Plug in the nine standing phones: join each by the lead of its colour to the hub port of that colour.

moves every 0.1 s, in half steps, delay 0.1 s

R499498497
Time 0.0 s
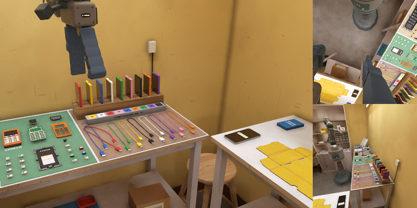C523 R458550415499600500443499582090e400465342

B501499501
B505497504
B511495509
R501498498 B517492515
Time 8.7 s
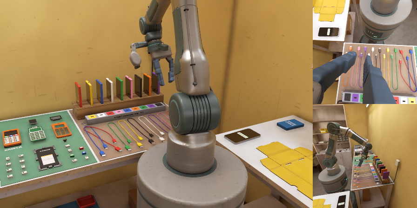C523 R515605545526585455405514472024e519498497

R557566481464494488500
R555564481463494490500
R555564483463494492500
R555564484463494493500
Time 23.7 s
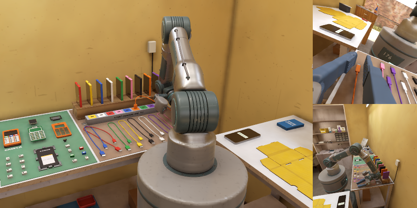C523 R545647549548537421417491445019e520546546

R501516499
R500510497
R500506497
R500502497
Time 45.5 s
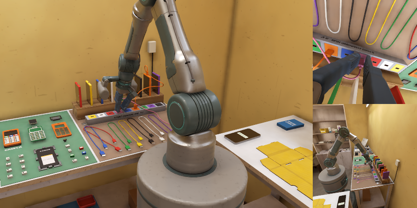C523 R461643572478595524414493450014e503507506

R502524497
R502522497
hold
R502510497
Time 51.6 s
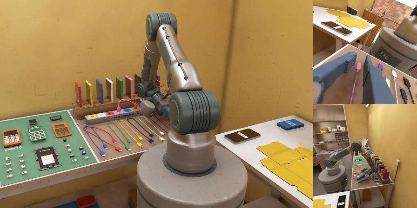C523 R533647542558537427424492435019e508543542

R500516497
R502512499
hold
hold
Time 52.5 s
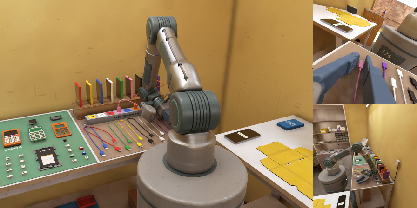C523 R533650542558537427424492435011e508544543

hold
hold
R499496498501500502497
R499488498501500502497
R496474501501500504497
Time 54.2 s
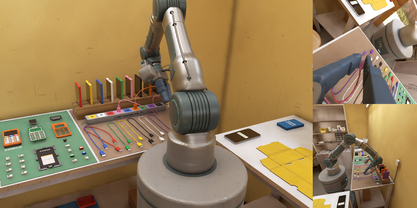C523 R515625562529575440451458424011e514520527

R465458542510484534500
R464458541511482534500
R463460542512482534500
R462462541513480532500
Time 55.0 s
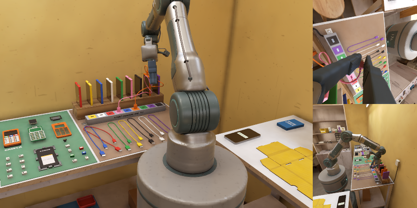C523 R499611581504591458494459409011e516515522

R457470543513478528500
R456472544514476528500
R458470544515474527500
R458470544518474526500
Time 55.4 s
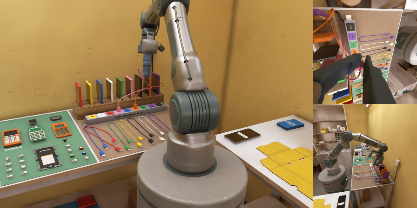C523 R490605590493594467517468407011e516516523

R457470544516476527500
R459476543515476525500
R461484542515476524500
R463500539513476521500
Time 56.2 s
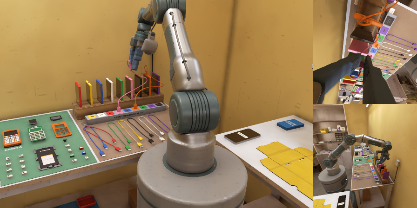C523 R475605606473594477552494415011e514524530

R489512510505490507500
R493504503
hold
R501498498
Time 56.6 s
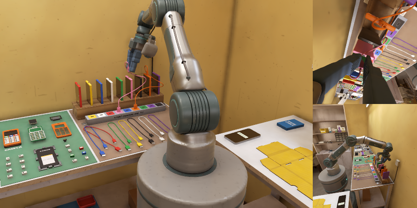C523 R473607608471593478556497417011e513526532

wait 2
R503508495500500500495
R504518491
R504522493
R503516495
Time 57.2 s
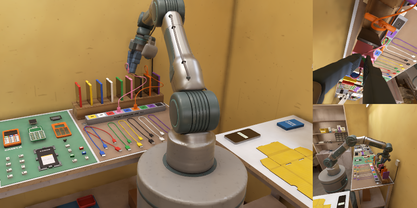C523 R473609607471593478556497417010e513526532

R501512498499500497500
R501508498
R501506498
R502506497
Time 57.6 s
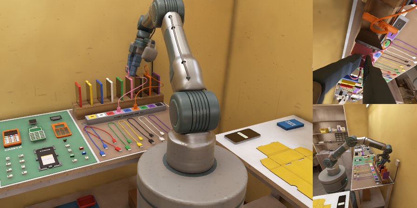C523 R473612607473593477556496417010e513527532

hold
R501504498500500500500
hold
hold
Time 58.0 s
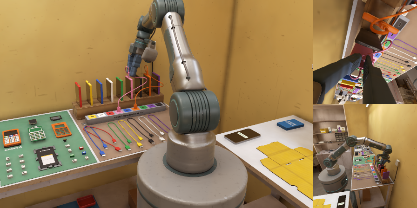C523 R473612607472593477556497417010e513527533

R498506496502500497500
R498510496503500495500
R499514494
R501520496
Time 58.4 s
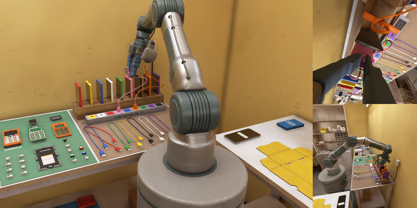C523 R473613607473594479556497417010e512527532

R501520496
hold
R502506497498500499500
R504498498497500501500
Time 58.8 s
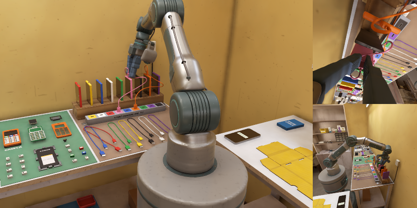C523 R473613607473594479556497417010e513527532

R504496498499500502500
hold
hold
hold
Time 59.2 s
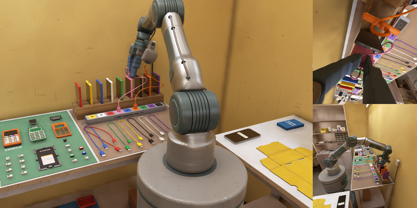C523 R473613607472593478556497417010e513527532

hold
R502496497499500502514
hold
R501496498500500500500
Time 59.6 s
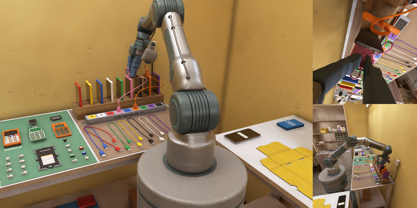C523 R473613607472593477556497417014e513527532

hold
hold
hold
R506492499
R509478501
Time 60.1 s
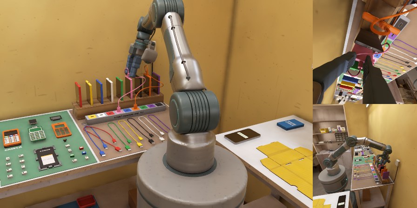C523 R473613607472593478556497417024e513527532

R512466503
R514460504
R512468503
R509480501
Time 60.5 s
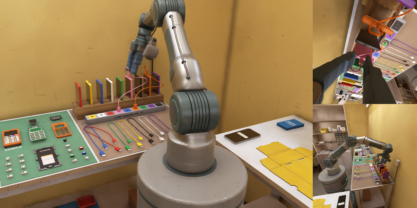C523 R476607609472593478556497417024e514526532

hold
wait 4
R499498497
hold
hold
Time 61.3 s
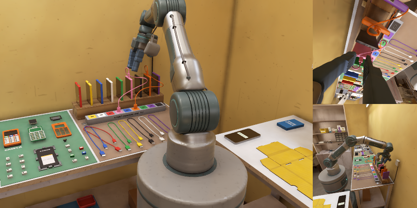C523 R476606609472593478556497417024e514526532

hold
R502486497
R505474496
R508460491497504498500
R514456483494508494500
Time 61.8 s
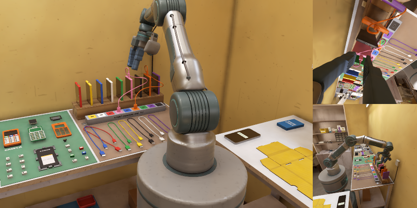C523 R477602608472593477555496417024e515525531

R521464468489516491500
R528478451485522486500
R530492441483526481500
R530496437483528481500
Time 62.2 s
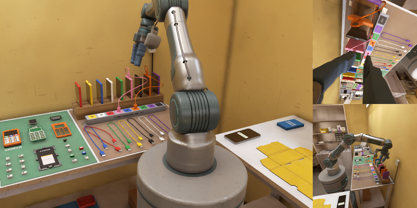C523 R481597600477593472542484411024e516520526

R531498435482528480500
R534498436482528479500
R532500436483526479500
R532500435484526476500
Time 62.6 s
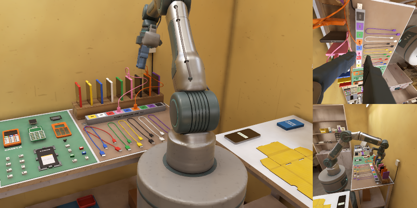C523 R488598588484592465521468408024e517513520

R532500436485526478500
R532502437484526476500
R531510441485526475500
R528518444484524474500
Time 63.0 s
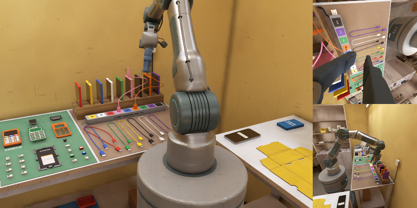C523 R494599575492590457497457410024e518509515

R525526446483524475500
R525534449483524474500
R525538450484522472500
R525538450483520473500
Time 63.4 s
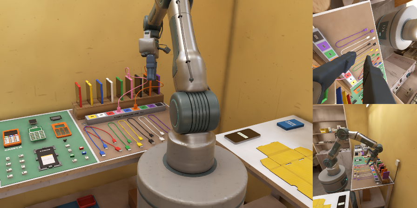C523 R499606565501585448473450418024e518509515

R525536449483520471500
R526536450484520469500
R525536451485518469500
R524538452485518469500
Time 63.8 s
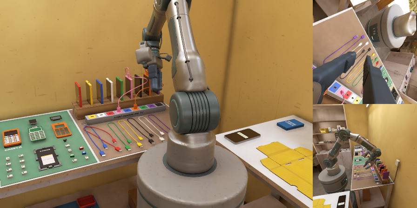C523 R504614555510577437452448429024e516512518

R525538451486516469500
R526536451487516467500
R527536451486514467500
R525536451487514467500
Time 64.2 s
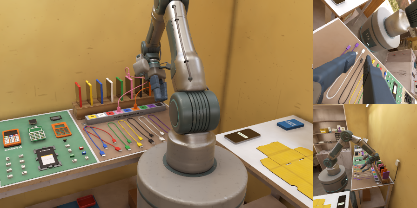C523 R509622545519567428433455441024e514516522

R525536452487512466500
R524536451488512465500
R524536454489510465500
R523538455489508464500
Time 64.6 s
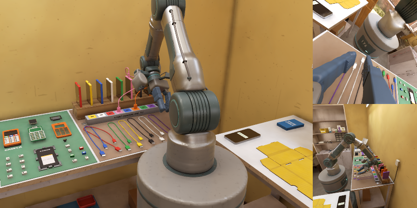C523 R514629536527555421419469450024e512522528

R524540457490506464500
R522544459490504463500
R519544463489502465500
R515540469493502469500
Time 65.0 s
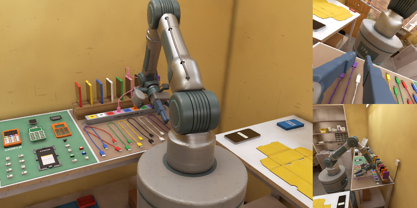C523 R518638528537539416412487455024e508532535

R512530478495500476500
R510518485498500486500
R506508492500500493500
hold
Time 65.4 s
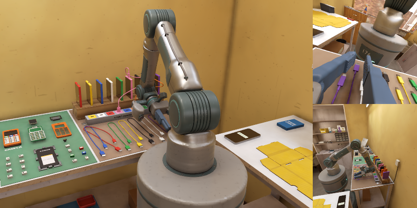C523 R520643525541532415410497455024e506538538

hold
hold
hold
R503514502499500502497
R507528504
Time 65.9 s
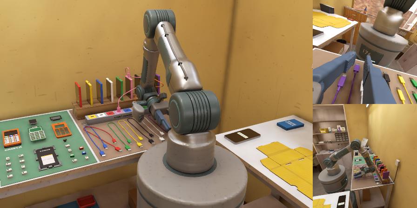C523 R520644525541533415411497455023e506539539

R507530504500500500500
R503522502
R501516498
R500512496
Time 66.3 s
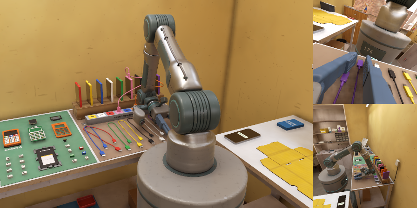C523 R521650526541532415410497456021e506543541

R501506498
R501502498
hold
hold
R501502498502500501478
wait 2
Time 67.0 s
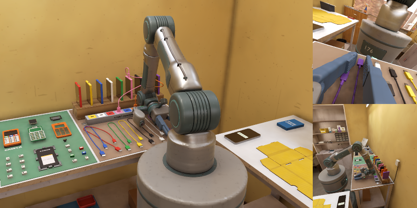C523 R521650526541532415411497455021e506544541

hold
hold
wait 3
R501496498
R501488498
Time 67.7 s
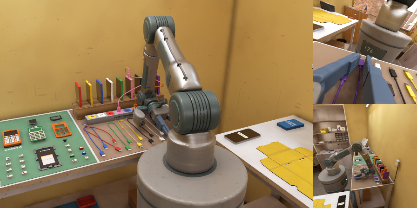C523 R521650526541532415411497455013e506544541

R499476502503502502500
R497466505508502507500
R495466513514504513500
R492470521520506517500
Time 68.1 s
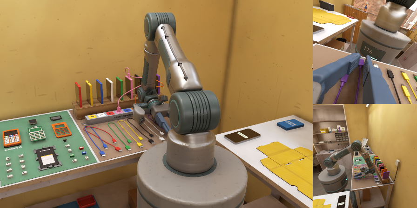C523 R520645527540537416410496456013e508536538

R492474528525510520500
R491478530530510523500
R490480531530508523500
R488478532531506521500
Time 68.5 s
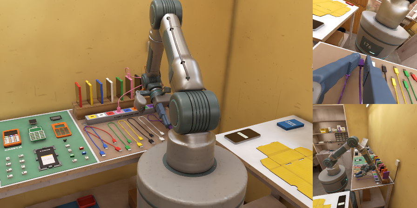C523 R518641533528557422409491461001e513524530

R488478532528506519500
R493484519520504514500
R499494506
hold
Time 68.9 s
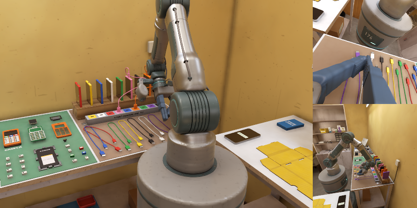C523 R516638538518571432409486462000e517517524

R501498498500500500524
R502498497498498499500
R504500493496494495500
R506506490492488490500
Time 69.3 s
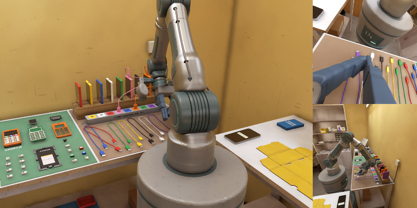C523 R516638538519571432409486461005e516518525

R509508485485482486500
R512510481481478481500
R513510480480476480500
R515510479479474478500
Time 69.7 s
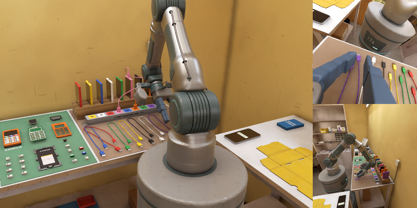C523 R518640535535560428413491451024e510524529

R516512479480472477500
R514512480481472476500
R512508484480474477500
R511506486482480481500
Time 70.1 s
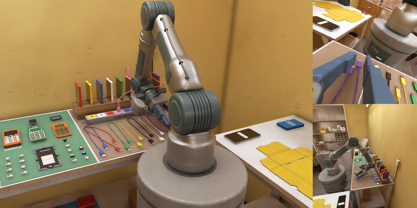C523 R521642531557543430423496436024e500533533

R509504492489486486500
R506502495495492494500
hold
hold
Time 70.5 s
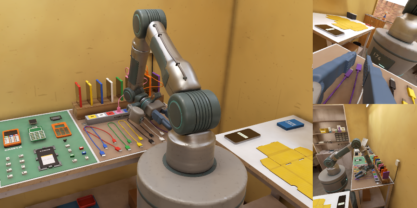C523 R522644530566533432429497430024e497538535

R502498499500500500500
hold
R503502497
R502514496500502500500
R503526495
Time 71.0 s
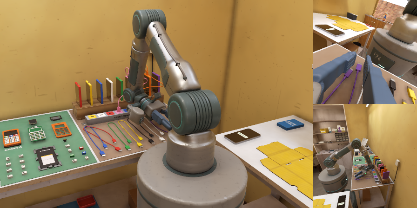C523 R522644530566532432429497430024e497539535

R502526496
R502520496
R502514499
R502512499
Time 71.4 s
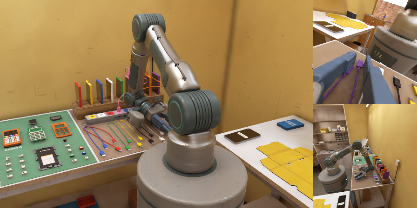C523 R522649529566532432428498430024e496542537

hold
hold
hold
R500510500500500506476
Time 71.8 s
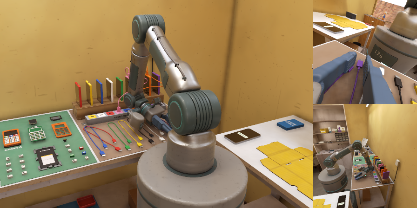C523 R523649529566531432428499430023e496543537

hold
hold
hold
hold
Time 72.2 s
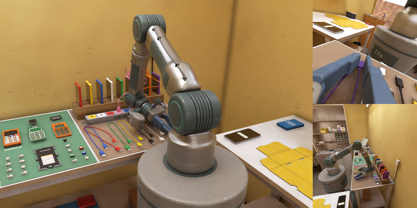C523 R523649529565532431428499431013e496543537

hold
R496500498
R496494498
R494482503503500506500
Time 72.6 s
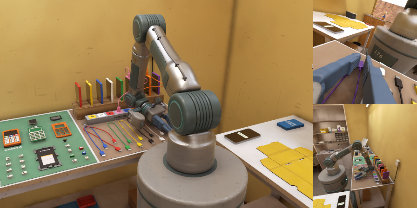C523 R522649529565532431428498430000e496542537

R500470503507504507500
R500474503
hold
hold
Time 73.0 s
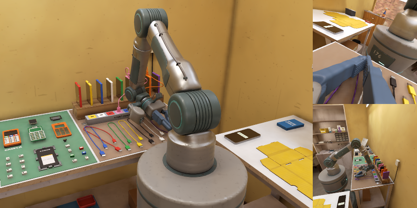C523 R522645530563537431427497432000e498537535

R503496497499496499524
R504492496497494497500
R504490496496492496500
R504490496496492496500
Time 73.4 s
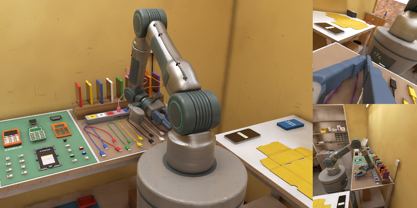C523 R522644530566534433429497429019e497537534

R503492497497494497500
hold
R502498499
hold
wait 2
